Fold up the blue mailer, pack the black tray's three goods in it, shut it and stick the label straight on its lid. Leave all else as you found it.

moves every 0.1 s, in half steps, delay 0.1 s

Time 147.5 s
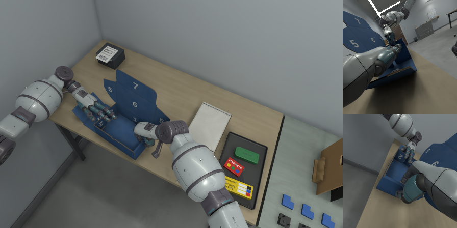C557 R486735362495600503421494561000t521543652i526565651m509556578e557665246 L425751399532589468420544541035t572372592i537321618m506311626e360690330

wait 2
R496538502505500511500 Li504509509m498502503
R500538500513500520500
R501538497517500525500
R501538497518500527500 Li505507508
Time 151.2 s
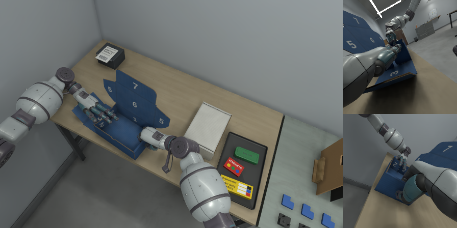C557 R487736361473593524426464556001t521543651i525569653m508560580e556677232 L427750397532589467419543541034t572372592i537324620m507310626e360692328

R495564503t501505499i501498499m500499500 Li505509509m499503503
R496548502t500501500i500499500m500500501 Lm499502503
R498532501t500499500i500501500 Lm499504505
R498516501 Li505508509m499503503
R501508502t501499500i500501500 Lm497503504
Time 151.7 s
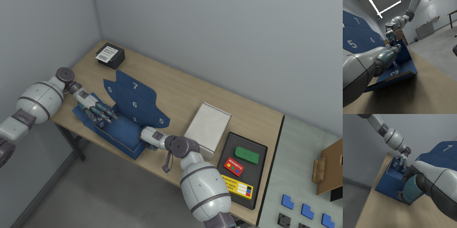C557 R487736361472593523426464557003t521542651i525570653m508560580e557677231 L426750397532589467420544541036t572372592i538324621m508307622e360692328

R501506502i500501500 Li504508508m496503503
R501502502t501495500i499507500m500499502 Li504509509m496504504
R498496501t500488501i498515501m500498504 Lm496506506
R497478499496502497500t500484501i497518501m500496506e513474504 Li503507508m496505505
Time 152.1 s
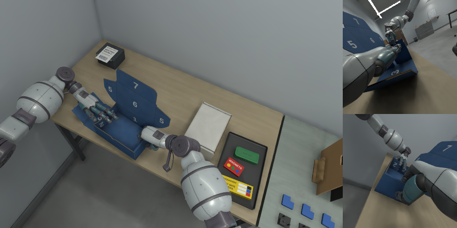C557 R487735361471593522426464557008t522539651i524574653m508559582e557677231 L427750398532589468420544542034t572372592i539324620m507310626e359693328

R497454499489506488500t500485501i498516501m500498505
R496432502483508480500m500497506 Lm496503503
R495424503479508477500t500496501m500498505
R496442502481508480500i499502501m500499505 Li502507508m497501501
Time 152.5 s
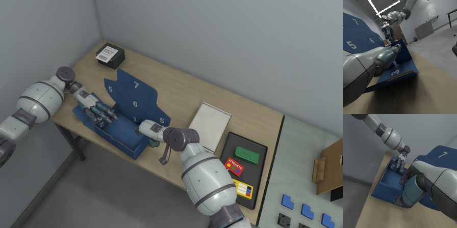C557 R487723361481597516426475562031t521523653i522592654m508555589e562667234 L427750398532589468420543542034t572372592i539323619m506313628e359692328

R499472503i499501500m500500502
Rm500500502 Li501507508
Li501507508m498501501
Lm498501502
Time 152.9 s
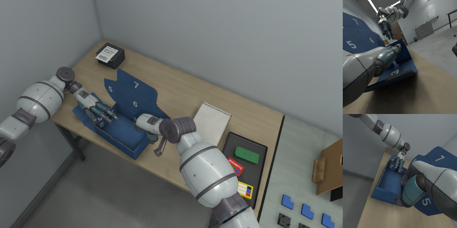C557 R487716361488599511426484566032t521522653i521594654m508554593e564659239 L427750397532589468420544542035t572372592i538321617m506312627e359692328

hold
hold
Li502508509
hold
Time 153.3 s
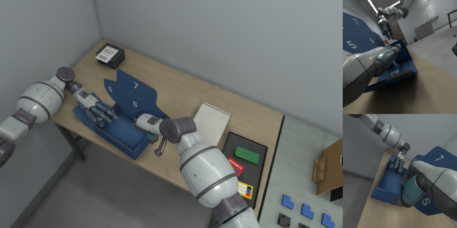C557 R487716361488599511426484566032t521522653i521594654m508554593e564659239 L427750397532589468420544542036t572372592i538321618m506310625e359692328

Li502509509
hold
Li502510509
Li502509509m498504504
Li502510510
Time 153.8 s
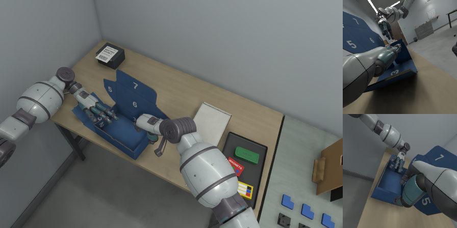C557 R487717361488599511426484566032t521522653i521594654m508554593e564659239 L427751397532589468420544542035t572372592i537324620m506310625e359692328

R501506502 Li502510510
R499506503497502499500 L497522495m498503504
R484510513494516496500 L497504495
R466512526489534492500 L498482496m497503504
R453514535488544490500 L499466498i503508508m498501502
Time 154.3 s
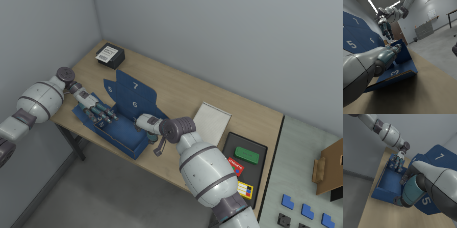C557 R487717362489599509429486569032t521522653i521594654m508554593e564659240 L427750397531589468420543542032t572372592i537327623m506312627e359692328

R451510536488546490500 L502452499i502503504m499500500
R456518532488546490500 L501446497504500503500i500494495m501498497
R463528528488544490500 L501446497503498501500i498490491m502497496
R473556518494530492500e462530531 L501448497504496500500i498491491
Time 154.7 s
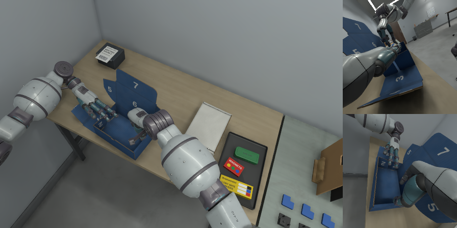C557 R478719368496600502452496588032t521522653i521594654m508554593e558660250 L427741397529591469419540543029t572372592i539332629m504313629e356693326

R485586510e470538511 L500448500506496499500i499495494
R495606503e476544497 L501448497506496499500
R497606499e476546492 L501446497506494499500
R499584498e480536492 L501446497508494498500
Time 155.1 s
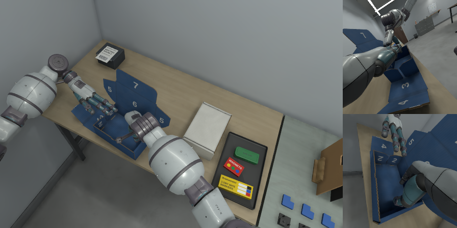C557 R474733371500600499464501593032t521522653i521594654m508554593e551667254 L427729397529592474418538543035t572372591i538323620m506310626e351694325

R499558498 L500446500508494498500
R499532498 L502448499508496498500
R502522495498500501500i500502501 L502452499506496499500
R509522491t500499500 L506470495504496498500
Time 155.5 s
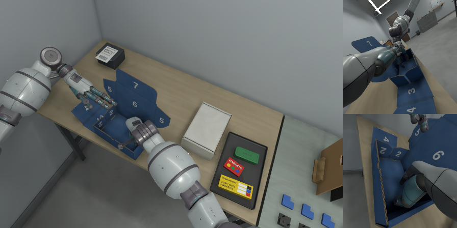C557 R474743371500600501464499593031t521522653i522593654m508554593e548671253 L427717397531593482416536541035t572372591i538323619m506310626e347694323

R520522487497496499500 L512490489499496498500
R537522479497494499500 L517504485499496498500
R551522472496492497500t499497500i499500500 L520502486500496500500
R561522466497492499500t499496500 L521500485500496500500
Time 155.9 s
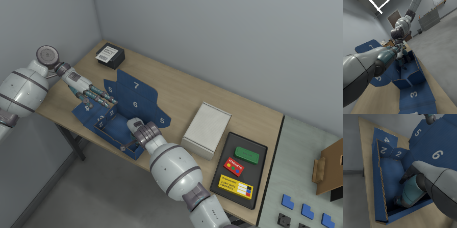C557 R476743370499600501462499592030t522524653i522595655m508554593e550671251 L429713395532593484415536540035t572372591i538323619m506310626e346696321

R568522466496492500500 L522502482
R568522466496492500500t498495500e534478465 L520504483500496500500
R562522468497490499500i499499500e531478468 L519502484
R552522474t498494500 L518502486500496500500
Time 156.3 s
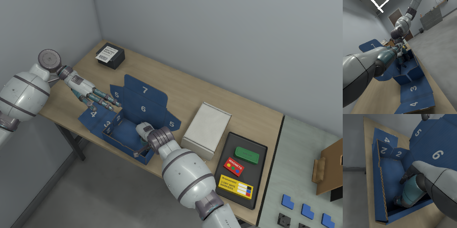C557 R487743364499600501457499590031t522524653i522595655m508554593e557667244 L433713392532593485415536538035t572372591i538323619m506310626e346698319

R541522479496494500500 L518502486
R526528485 L513502491
R517536489t498494501
R510538493
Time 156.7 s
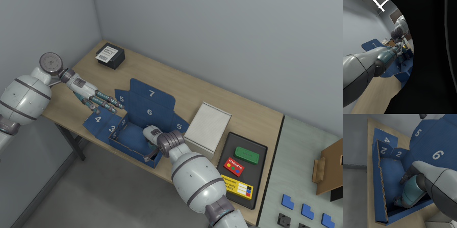C557 R494743361499600501453498588032t522522653i521594654m508554593e561664240 L436713389533593486414536536035t572372591i538323619m506310626e347700317

hold
hold
Rt498494501
hold
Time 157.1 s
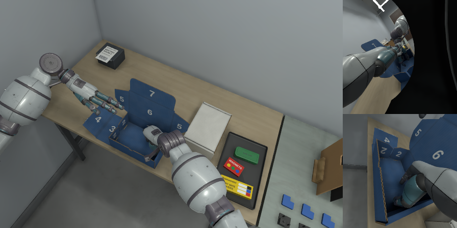C557 R494744361498600501453499588032t522523653i521594654m508554593e561664240 L436714388533593486414536536035t572372591i538323619m506310626e347700316

Rt497494501i499499501
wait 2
Rt497493500
L506500504
L506498504
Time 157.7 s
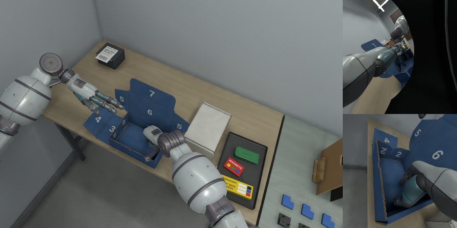C557 R494743361498600501453498588031t522522653i521594655m508554593e561664240 L436713388533593486414536536035t572372591i538323619m506310626e347700316

hold
L505500504
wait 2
Rt496493500 Lt503502501i499501502m500501501
Ri499501499 Lt521520512i495510512m499521517
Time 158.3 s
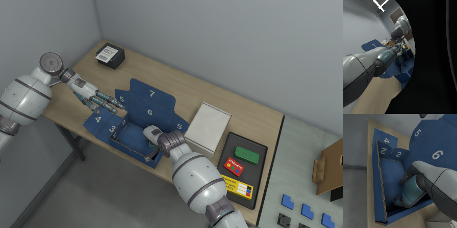C557 R494743361498600501453498588032t522522653i521593655m508554593e561664240 L436713388533593486414536536035t572372591i538323619m506310626e347700317

Lt527554534i489521520m499578529
Lt505589553i487540529m501622495
Lt454609551i489532520m503609452
Rt496493501 Lt425594530i494527513
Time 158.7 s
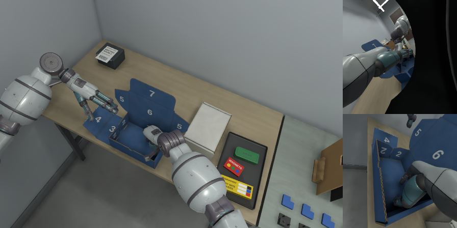C557 R494744361498600500453499588032t522522653i521594654m508554593e561664240 L436713388533593486414536536032t598418622i527344639m505387654e347700317

Lt444557508
Ri500500501 Lt469527497m501503491
Lt489510497m500500494
Rt497496501 Lt493504499
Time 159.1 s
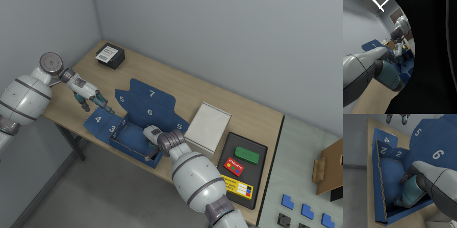C557 R494744361498600500453499588032t522522653i521594654m508554593e561664241 L436713388533593486414536536081t529510653i522370652m508446598e347700317

Rt499504500i500496500m500500498 Lm499502504
R509538491t500509499i501491499m500499496 Lm499496510
Rt500507499i501492499 Lm499496510
Rt500505499i501493499m500500496 Lm500495510
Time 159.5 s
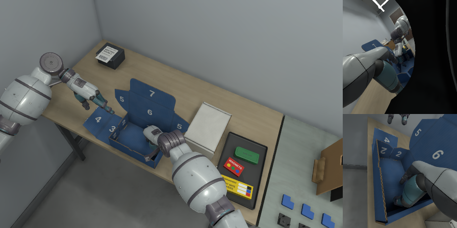C557 R494743361498600500453499588031t522523653i522595654m509554591e561664240 L436713388533593486414536536085t522514652i522371652m508447599e347700317

Rt499503500i500495500m500500496 Lm500494510
Rt499502500i500496500m500500496 Lm500494510
Rm500500497 Lm500493509
Rt499501500i500497500m500501499 Lm500492509
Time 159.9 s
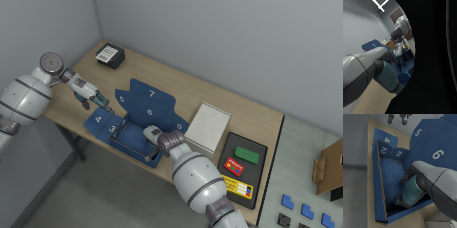C557 R494744361499600500453499588031t522523653i521594654m509554586e561664240 L436713388533593486414536536089t522513652i522371652m507439612e347700317

Ri500498500m500501501 Lm500492509
Rt499500500m500500503 Lm500491509
Rm500500503 Lm499490508
Lm500489508
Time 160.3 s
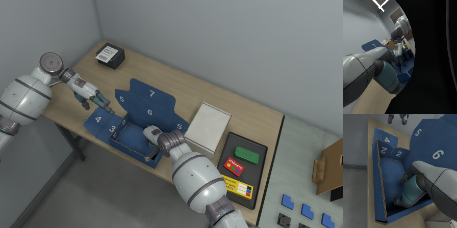C557 R494744361499600500453499588031t522523653i521595654m509555586e561664240 L436713388533593486414536536093t522514652i523370652m507430623e347700317

Rt499501500i500497500 Lm500489507
Rt499502500i500496500m500500499 Lm500488507
Rt499503500m500500498 Lm500488506
L502506504m500487505
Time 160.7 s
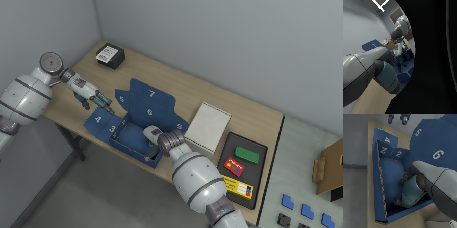C557 R494744361499600500453499588031t522523653i521595654m508555588e561664240 L436713388533593486414536536100t522514652i522370652m507416633e347700317

Rm500500498 Lm500486505
Rt499502500 Lm500488504
Lm500491504
Ri500497500 Lm500494504
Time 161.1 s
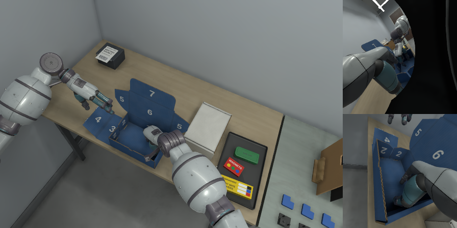C557 R494744361499600500453499588031t522523653i521595654m509555586e561664240 L436713388533593486414536536108t522514652i522370652m506400640e347700317

Rt499501500m500500501 Lm500495503
L502510504m500495503
R506538495 L491544509497500495500m500495503
R504538495m500500501 L486580512495500491500m500495503
